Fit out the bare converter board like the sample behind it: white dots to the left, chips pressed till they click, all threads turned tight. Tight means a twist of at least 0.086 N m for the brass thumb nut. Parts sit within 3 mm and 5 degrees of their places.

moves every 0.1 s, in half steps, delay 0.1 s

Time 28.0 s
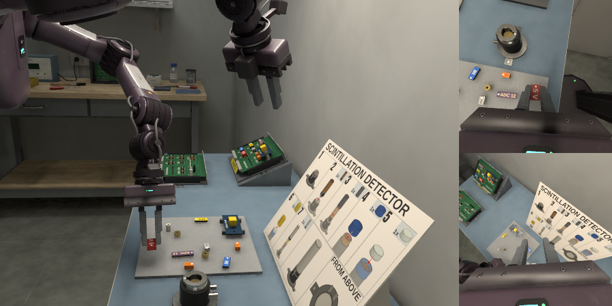C519 R516535431530587540580500440031e458487341 L457614432513589457405500470018e416524526

L500488536500464500500
L498488542500464500500
L498488547500464500500
L497488551500464500500
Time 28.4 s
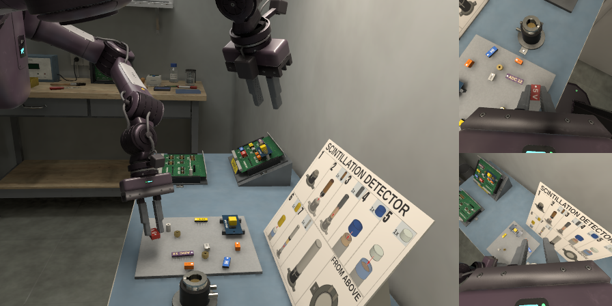C519 R516535431530587540580500440031e458487341 L458612441524589462416500445018e410525533

L498490554500464500500
L497490558501464498500
L497490563501464498500
L497490565500464500500
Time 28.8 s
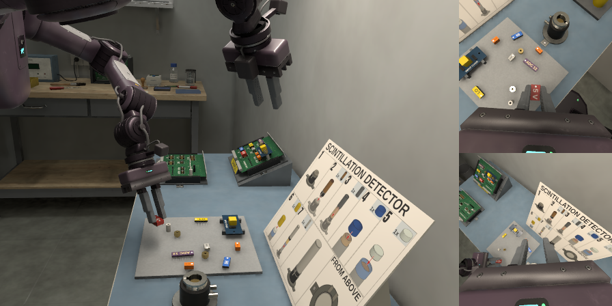C519 R516535431530587540580500440031e458487341 L458609453534589471435500424018e403525541

L495492569500464500500
L494492570500464500500
L495492573500464500500
L495492576500464500500
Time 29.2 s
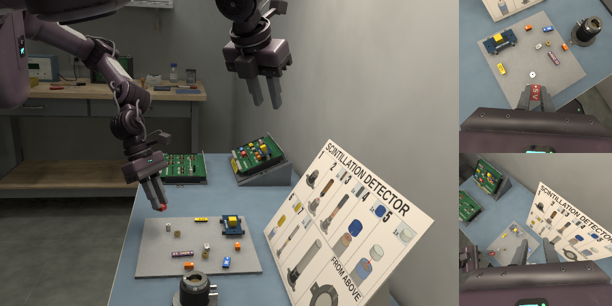C519 R516535431530587540580500440031e458487341 L457608468541589481459500409018e394524549

L494494578500464500500
L495494580501464498500
L494494582501464498500
L492496584500464500500
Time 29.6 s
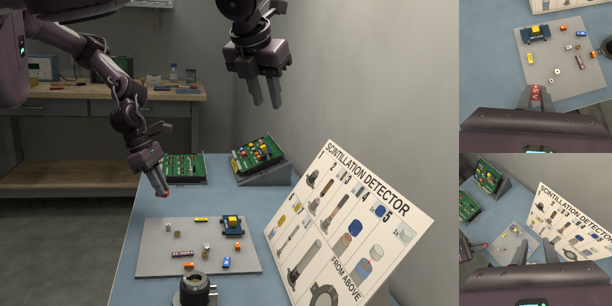C519 R516535431530587540580500440031e458487341 L456606486545589493486500401018e385521555

L492496584500462500500
L494494582500464500500
L492496584500464500500
L491496585502464501500
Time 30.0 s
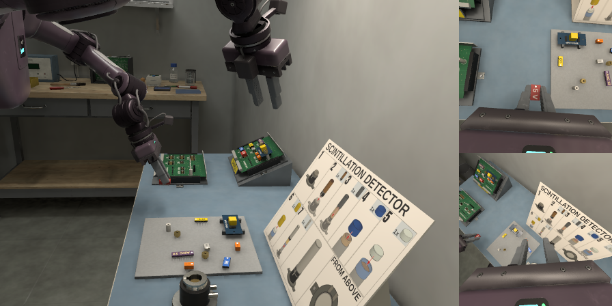C519 R515535431530587540580500440031e458487341 L455606504545589506514499401018e376519559

L492498584502464501500e482488509
L492498584500464500500e486484507
L491498583500464500500
L490498580501462498500
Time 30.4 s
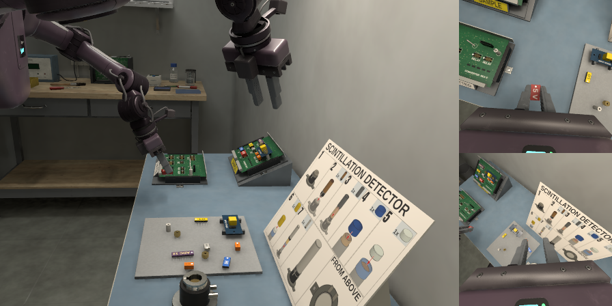C519 R516534431530587540580500440031e458487341 L454605523541589518541500409018e371516561

L491498578501462498500
L491500578500464500500
L491500575500464500500
L490500573502464501500
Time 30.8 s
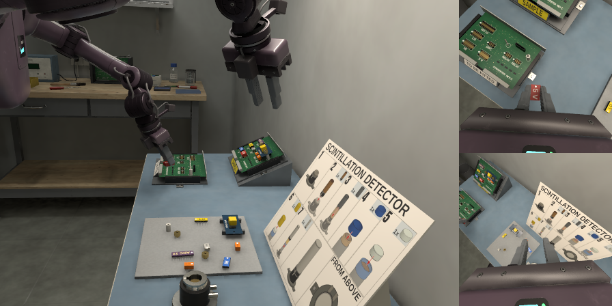C519 R515534431530587540580500440031e458487341 L452605541535589529565499424018e369515562

L490500570502464501500
L491502568500464500500
L490502565500464500500
L491502561500464500500
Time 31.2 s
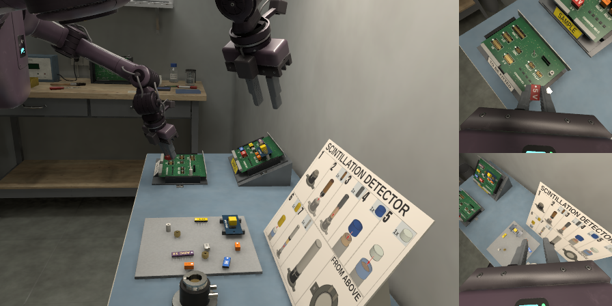C519 R515535431530587540580500440031e458487341 L450606557525589538583500445018e369515561

L490502558500464500500
L491502554500464500500
L491504549502464501500
L492504545502464501500
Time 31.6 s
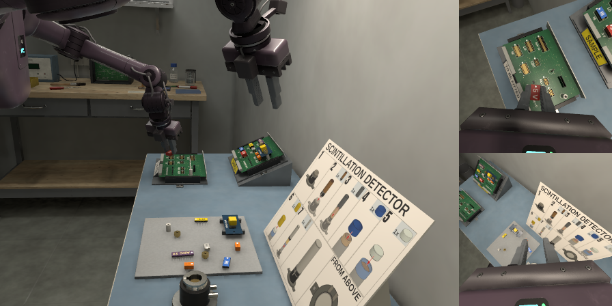C519 R515534431530587540580500440031e458487341 L449607569513589543595500470018e373517560

L491504542501464498500
L490504537501464498500
L492506531500464500500
L493504522500470500500
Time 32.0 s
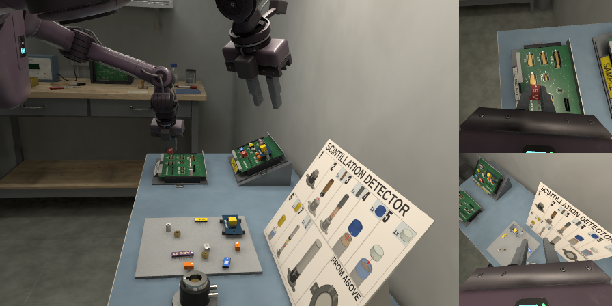C519 R515534431530587540580500440031e458487341 L447609579501589545600500498018e378519558

L496502514502478501500
hold
L497498501500498500500
hold
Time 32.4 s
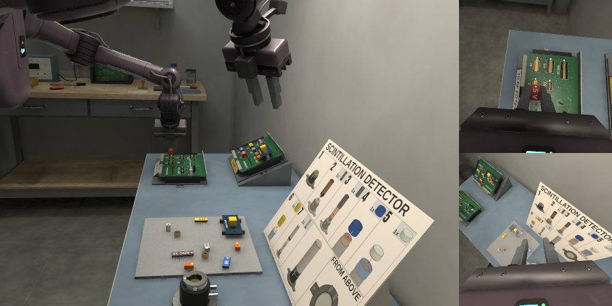C519 R516535431530587540580500440031e458487341 L447609581494589545599500511018e381520557

hold
hold
hold
L499498497
L501498496
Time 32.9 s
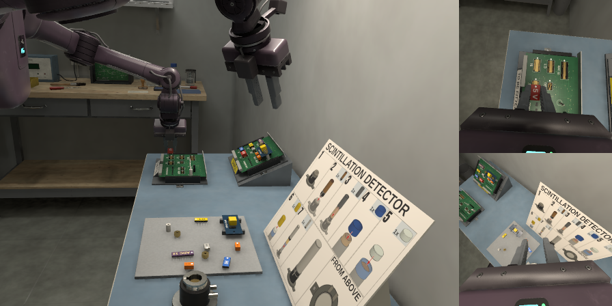C519 R515534431530587540580500440031e458487341 L447609581495589545599500511018e381520557

L499498497
hold
hold
L495512511
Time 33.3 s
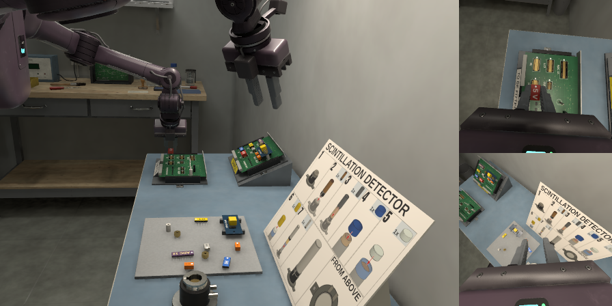C519 R515534431530587540580500440031e458487341 L447609581495589545599500511018e381520557

L495526523501502498500
L495534518
L496532507e512506493
L497524501500502500500
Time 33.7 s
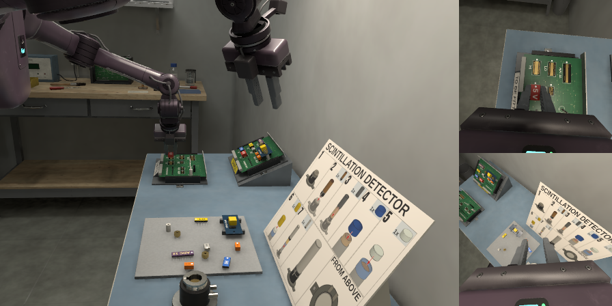C519 R515534432530587539580500440031e458487341 L446616585495589545599500510018e381521556

L498514499
L498512496
L498510499
L498508499
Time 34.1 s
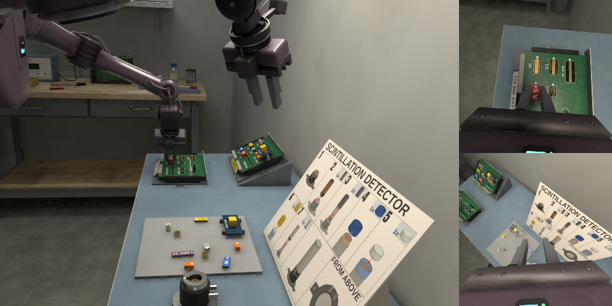C519 R515534431530587540580500440031e458487341 L446620585496589545600500510018e382522555

L498506499
hold
hold
hold
L497512501
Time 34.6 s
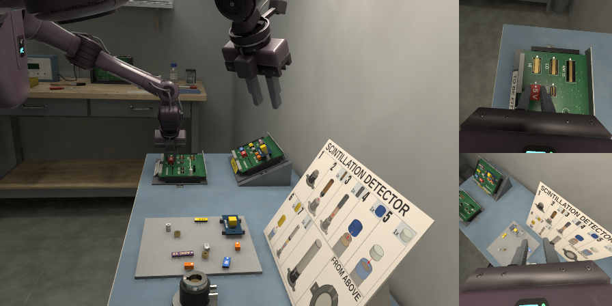C519 R515534431530587540580500440031e458487341 L446620585496589546600500510018e382523555

L497520501
L496528499
L496536499
L497538501
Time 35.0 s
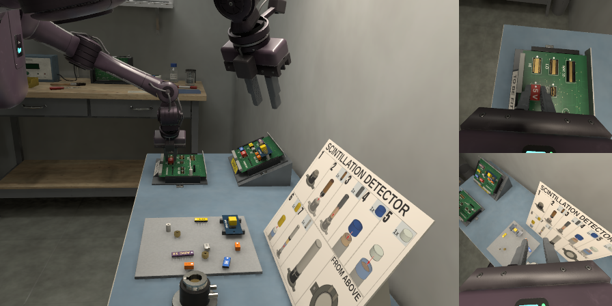C519 R515534430530587540580500440031e459487341 L446620585496588547599499510018e383523554

L497534501
L496524499
L496512499
L496502499
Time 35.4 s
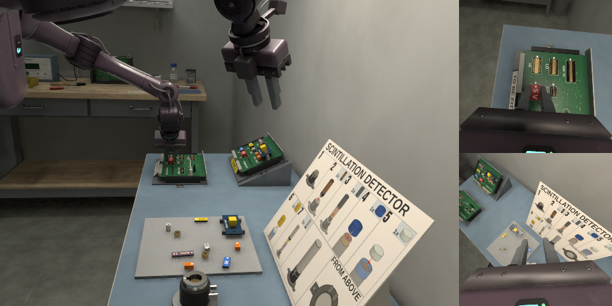C519 R516535431530587540580500440031e459487342 L446620585496588547599500510018e383523555

L497496501
L498494499
hold
L498494499
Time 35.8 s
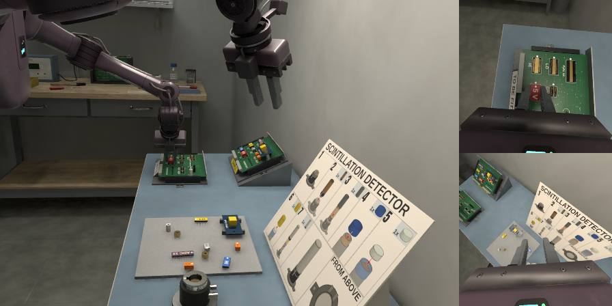C519 R516534432530587539580500440031e458487341 L446620585495589546600500510018e382523555

hold
hold
L498494499498500499510
L498494499498500499507
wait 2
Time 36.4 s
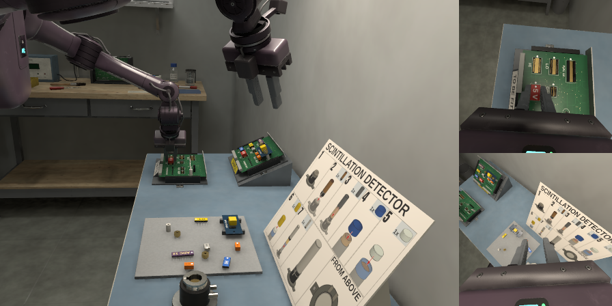C519 R515534431530587540580500440031e458487341 L447620585496589546599500510028e382523555

L497496498
L497486498
L498470499500502500500
L499454497500504500500
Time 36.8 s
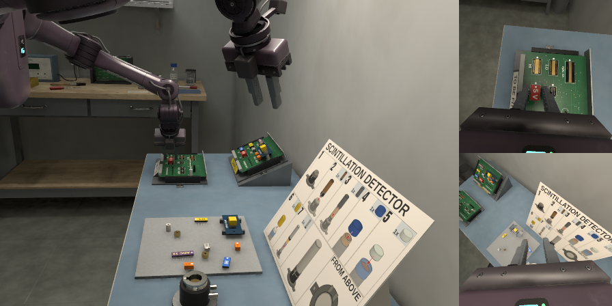C519 R516534431530587540580500440031e458487341 L446617585496589545600500510028e381521556

L499456494500512500500
L504472491502524501500
L506488484502532501504
L509492479500536500500
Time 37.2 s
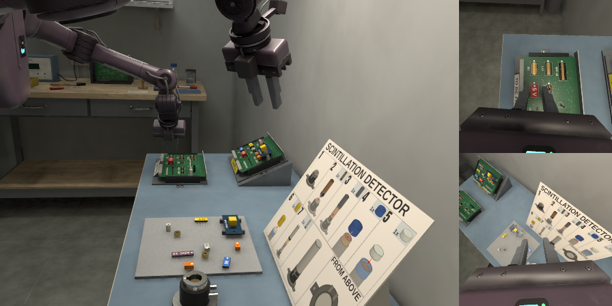C519 R515534431530587540580500440031e458487341 L447610583502589546600500496025e376518559

L510492473500536500500
L511492469501536498500
L513492463501536498500
L513492458500536500500
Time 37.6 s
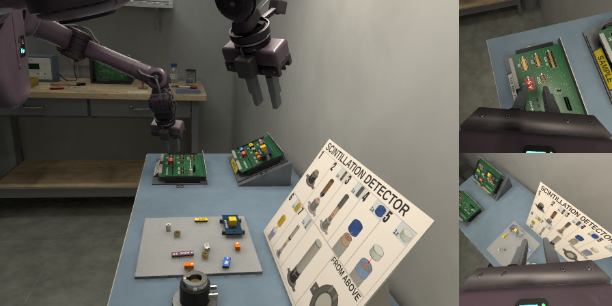C519 R515534431530587540580500440031e458487341 L450609578515588544595500469029e371515561

L517492453500536500500
L517494449501538498500
L519494446501538498500
L519494443501536498500
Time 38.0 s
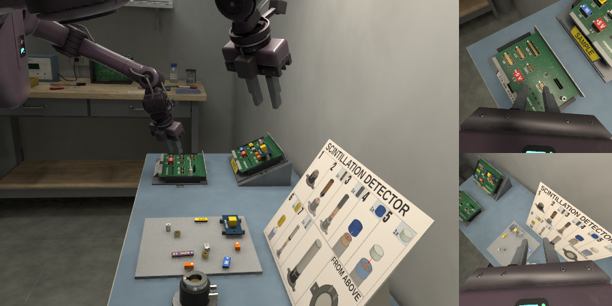C519 R515534431530587540580500440031e458487341 L454607567527588539582500443029e368514562

L519496438500536500500
L521496435500536500500e513496499
L521496432499536497500
L520496429499536497500
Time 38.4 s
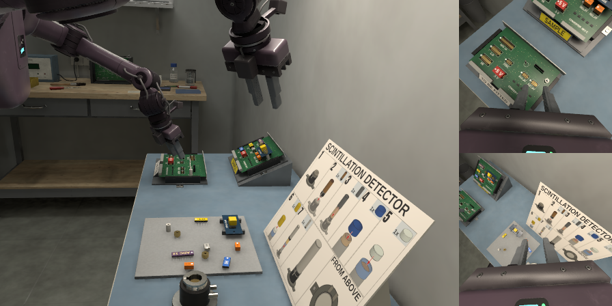C519 R515534431530587540580500440031e458487341 L459606553537588530564500423029e369513562

L521498428500536500500
L523498426500536500500
L521498425500536500500
L522498423501536498500
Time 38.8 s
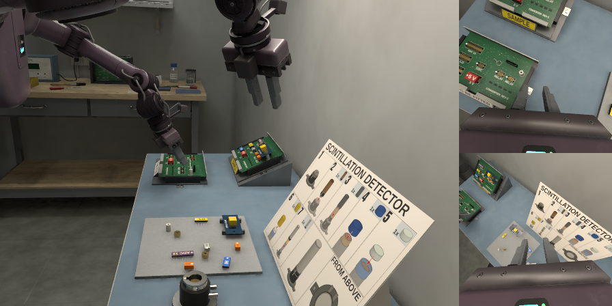C519 R515535431530587540580500440031e458487341 L464606537544588519540500408029e373515561

L523498422499536497500
L521500421498536499500
L521500421500536500500e543504485
L521502421500536500500
